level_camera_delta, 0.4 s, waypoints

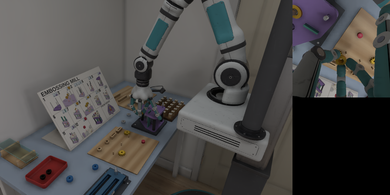R 3 541 873, 0 100 0, -72 0 -69, 17, tips 0 -16 146, 97 -31 142, 10 13 147, -10 14 146, -98 -32 141. Base. Camera 686, 2 46 89, 100 -5 0

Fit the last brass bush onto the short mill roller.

R544466604500500499485t500506497i504498496m497495498r503496498l500500500
